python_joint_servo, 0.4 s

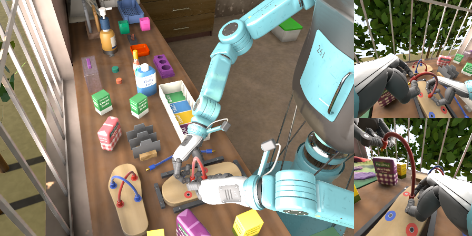R joints 65 6 -93 61 -148 12 -101, 541 140 33, -10 64 -76, 94 32 14, 2, tips 18 33 106, 18 57 108, 6 44 73. L joints 17 24 2 112 49 -66 34, 531 215 155, 13 -70 -71, -98 -18 -1, 1, tips 17 -35 106, 19 -56 108, 6 -45 63. Torso joints 254. Base. Camera 642 561 707, -10 -71 -69, -99 14 0
right.servo_j([1.132, 0.100, -1.628, 1.071, -2.575, 0.204, -1.759])
right.gripper.move(0.002)
right.move_thumb(0.018, 0.033, 0.106)
right.move_index(0.018, 0.057, 0.108)
right.move_middle(0.006, 0.044, 0.073)
left.servo_j([0.289, 0.418, 0.038, 1.950, 0.861, -1.148, 0.600])
left.gripper.move(0.001)
left.move_thumb(0.017, -0.035, 0.106)
left.move_index(0.019, -0.056, 0.108)
left.move_middle(0.006, -0.045, 0.063)
torso.move(0.254)
base.move(0.000, 0.000, 0.000)

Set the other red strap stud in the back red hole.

right.servo_j([1.145, 0.114, -1.629, 1.093, -2.561, 0.218, -1.753])
right.gripper.move(0.000)
right.move_thumb(0.020, 0.052, 0.095)
right.move_index(0.022, 0.038, 0.096)
right.move_middle(0.006, 0.044, 0.069)
left.servo_j([0.221, 0.302, 0.038, 1.995, 0.656, -1.070, 0.724])
left.gripper.move(0.000)
left.move_thumb(0.020, -0.051, 0.098)
left.move_index(0.023, -0.038, 0.093)
